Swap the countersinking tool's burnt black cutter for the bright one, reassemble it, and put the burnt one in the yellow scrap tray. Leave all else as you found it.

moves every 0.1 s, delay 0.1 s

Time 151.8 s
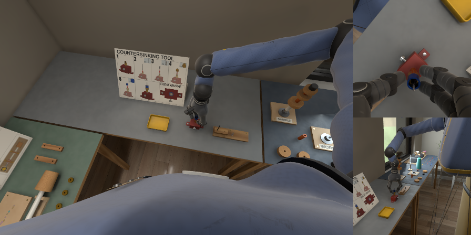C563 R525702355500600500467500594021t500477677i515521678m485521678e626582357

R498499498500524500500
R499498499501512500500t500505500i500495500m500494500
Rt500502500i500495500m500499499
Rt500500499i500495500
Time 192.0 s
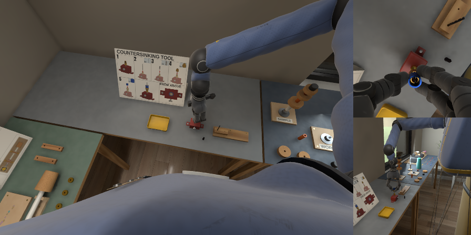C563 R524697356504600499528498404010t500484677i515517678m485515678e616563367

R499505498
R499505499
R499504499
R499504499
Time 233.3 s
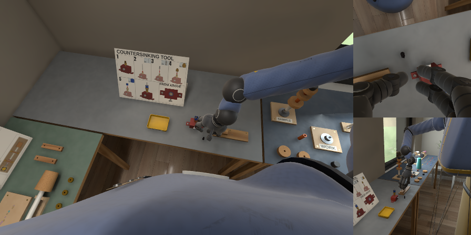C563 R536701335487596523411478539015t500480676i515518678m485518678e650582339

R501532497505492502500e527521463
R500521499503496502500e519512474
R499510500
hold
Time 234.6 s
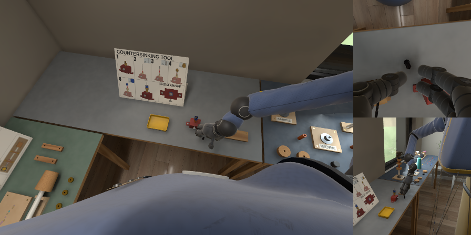C563 R536711335483595526408475531016t500480676i515519678m485518678e655589330

R500505499t500502500i500499500m500499500
R500511499t500506498i500495499m500496499
R499514499t500502499i500498499m500498499
R499512500t500506497i500494498m500495498
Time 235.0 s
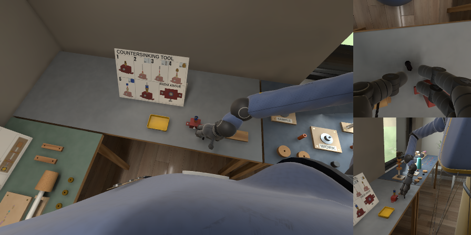C563 R536715335483595526408475531011t500483675i515516678m485516677e655591328

R499507500t500498502i500501501m500501501
R499502499t500497502i500502501
hold
hold
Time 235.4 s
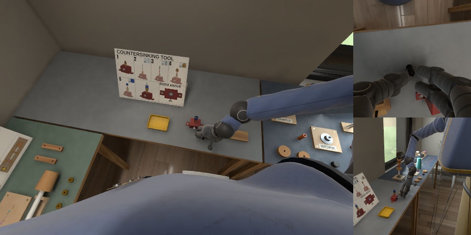C563 R536718335483595526408475531012t500482676i515516678m485516678e655593328

hold
Rt500504500i500496500m500496500
Rt500505500i500495500m500495500
Rt500505500m500495500
Rt500505500i500495500m500495500
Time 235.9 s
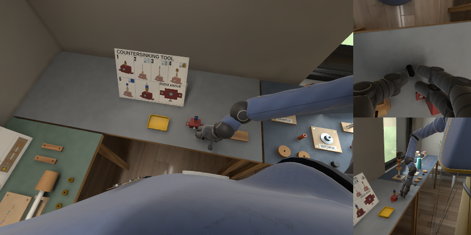C563 R536718335483595526408475531006t500485677i515513678m485513678e655593328

Rt500505500i500495500m500495500
Rt500501500i500499500m500499500
Rt500503498i500497498m500499499
hold
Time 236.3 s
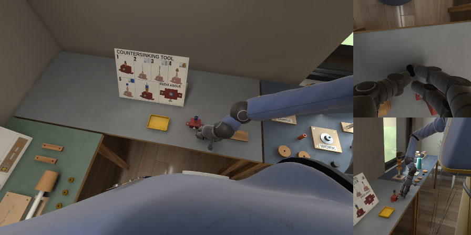C563 R536718335483595526408475531001t500487677i515512679m485509678e655593328

Rt500505498i500495498m500497499
hold
hold
R499491498501499500500
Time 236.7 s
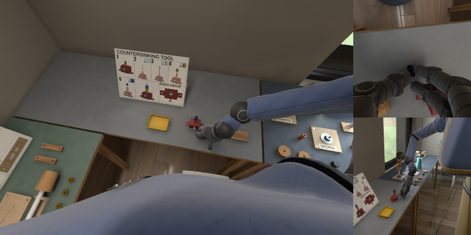C563 R536718335483595526408475531000t500489676i515512678m485507677e655593328

R497482497500498500500i500494498e504489502
R489472497500496500500e496485512
R478468497500493500500
R463475501500492499500
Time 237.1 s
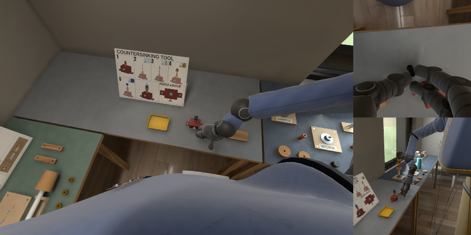C563 R533709335481595526407474527000t500489676i515512678m485506677e653588332

R451485505499492499500e454502545
R446492510499492499500e447503546
R447495514499492499500e449503540
R449497517500492500500e453501533
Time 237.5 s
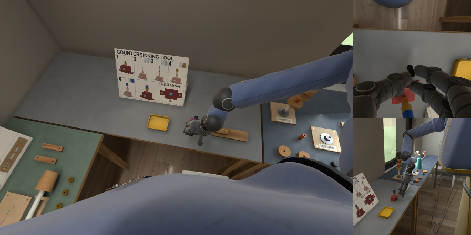C563 R514704337478595523405475516000t500489676i515512678m485506677e632590351

R450497521500492500500
R452497523500493500500
R452497525500493500500
R452499526500493500500e461498519
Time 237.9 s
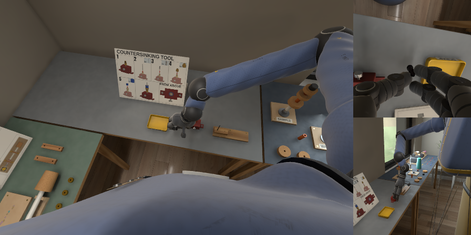C563 R494703347476595520403475505000t500489676i515512678m485506677e612590362

R454501526500494500500e462498517
R458506524500494500500e468502512
R465511520500493500500e476506507
R478513512500494501500e487507502
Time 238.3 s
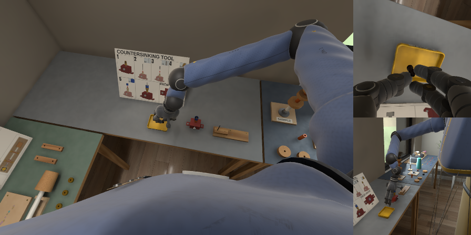C563 R475706358475595517403475496000t500489676i515512678m485506677e597591368

R490513505500495501500
R498508501
hold
hold
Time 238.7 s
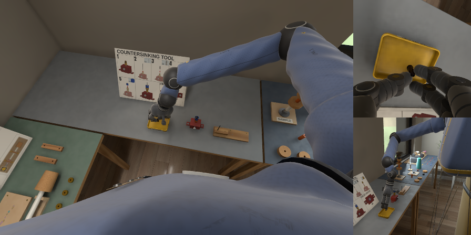C563 R471710360474595515404475490000t500489676i515512678m485506677e595592368

hold
R499505498
R499511498
R499513498
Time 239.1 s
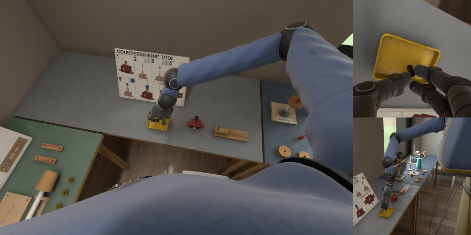C563 R471712360473595515404475491000t500489676i515512678m485506677e595594367

R499511499
R499508499
R499505499t500502499i500496499
Rt500501500i500499500
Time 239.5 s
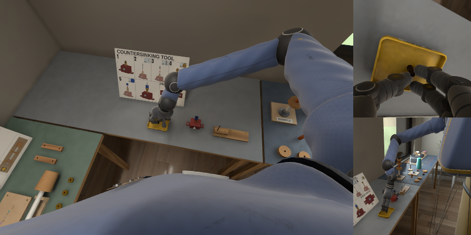C563 R471716360473595515404475491000t500489676i515512678m485506677e595597366

Rt500499500i500501500m500501500
Rt500498500i500502500m500503500
Rt500496500i500503500m500504500
Rt500495500i500504500m500505500
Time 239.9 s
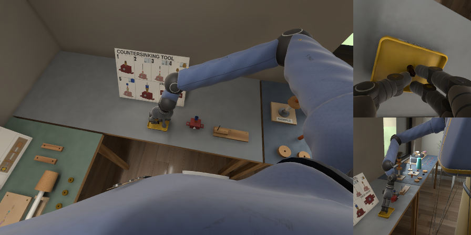C563 R471717360473595515404474491001t500487677i515514679m485508677e595597366

Rt500493500i500506500m500509501
Ri500504500m500508501
Rm500506501
hold
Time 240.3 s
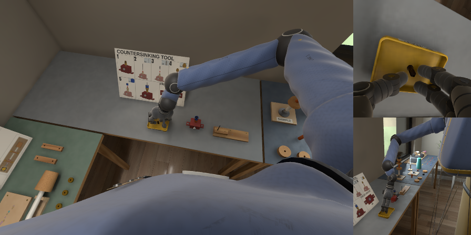C563 R471717360473595515404474491015t500480677i515519679m485516678e595597366

Ri500500499m500502500
hold
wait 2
R499493499
R499485498
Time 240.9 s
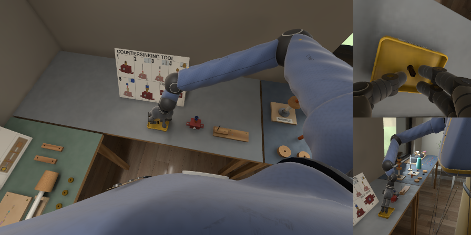C563 R471717360473595515404475491017t500480677i515519678m485519678e595597366

R500473498e502482506
R501465497
R503458493
R506456487t500495500i500504500m500505500e507475506
